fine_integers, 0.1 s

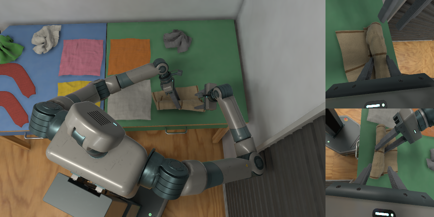R 556 -199 935, 3 38 -92, 91 37 18, 60. L 531 -102 855, -28 -56 -78, -79 -33 51, 46. Base. Camera -28 -256 2357, 31 14 -94, 42 -91 1
55562,-19866,93509,-15803,-24472,-5097,6023,53107,-10224,85483,21313,-12489,618,4581,0,0,0

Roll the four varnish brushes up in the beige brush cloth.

54503,-19956,93204,-15769,-24800,-6055,6023,52823,-10393,85786,20540,-11574,-454,4048,12,-10,-3
